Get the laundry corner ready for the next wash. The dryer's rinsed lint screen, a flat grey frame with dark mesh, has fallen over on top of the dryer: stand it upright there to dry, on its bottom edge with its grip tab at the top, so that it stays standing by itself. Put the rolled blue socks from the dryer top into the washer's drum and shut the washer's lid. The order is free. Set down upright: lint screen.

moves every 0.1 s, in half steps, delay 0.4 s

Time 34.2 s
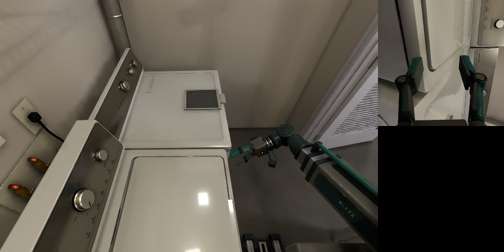C547 R548670360411542481457410501052e605642346

R549506638502510509500
R546506640502510509496
R546506640502510509500
R546506640502510509500
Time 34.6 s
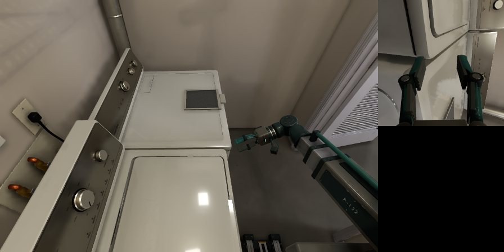C547 R556670379409539485461408503048e611644361

R546506640503510507500
R544506639505510509496
R543506640505510509500
R539506641505510509500
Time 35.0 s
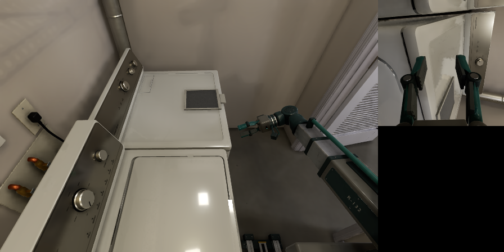C547 R564671401407534490465406504044e618647380

R533506643505510509500
R524506645506508508500
R514506645508508509500
R508504645506508508500
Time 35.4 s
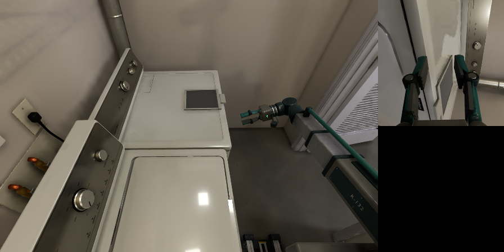C547 R571672423405530495470405504040e625650399

R504504633506508508500
R503504618505508506500
R501504591505506506500
R500502564
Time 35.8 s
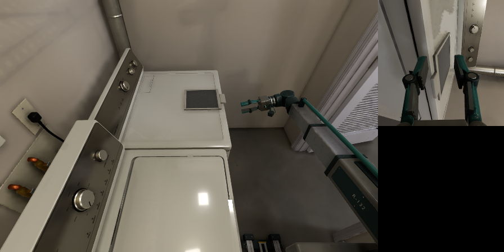C547 R575673447403525500475403502040e630654419

R500502536
hold
R499500506500502500500
hold
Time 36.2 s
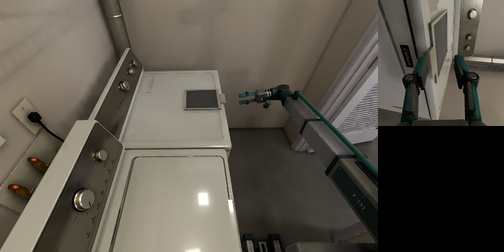C547 R575673465402522505478402500040e630657436

hold
hold
R495506504500504503500
R490514510501510507497
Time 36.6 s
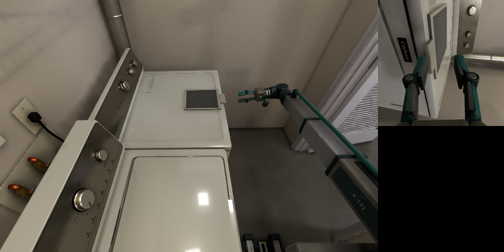C547 R575674468402521505479402500040e631658440

R479528519503518513500
R471540528503526520495
R466550535503532523500
R463554537504536525500
R459548538502532522500
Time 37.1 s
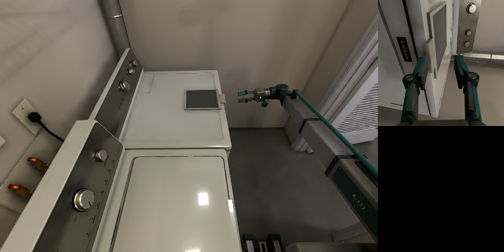C547 R574674469402520508480402500040e630659440

R455538533502526519500
R454524529502518512500
R453512522
R458506518
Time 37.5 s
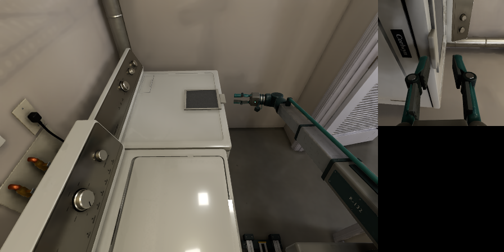C547 R569681474403508523492400501035e625671436

R466502515
R475500510
R482500507
R490500503
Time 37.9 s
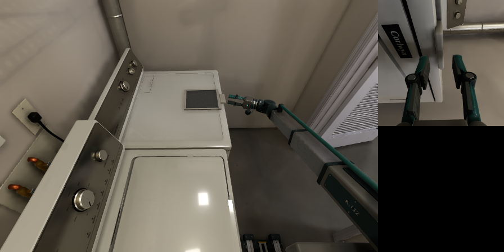C547 R562686479406500534500400500035e617679435

hold
hold
R500500500500500500465
hold
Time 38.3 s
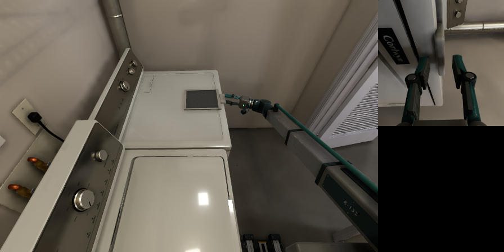C547 R557686480406500535500400500035e613679437

hold
hold
hold
hold
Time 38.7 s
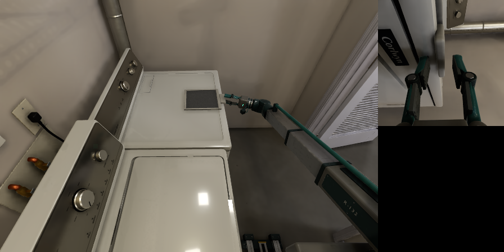C547 R557686481406500535500400500035e612679437

hold
hold
R500494500500500497500
R500486500501500494500
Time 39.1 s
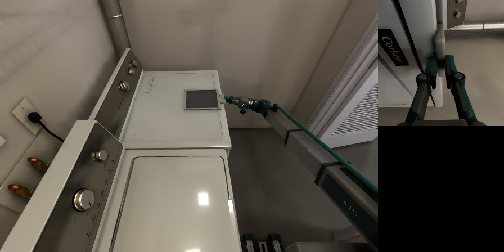C547 R557686481406500535500400500012e612679437

R500468500500500487500
R497446500500500477500
R494428499500500472500
R492418499501500469500
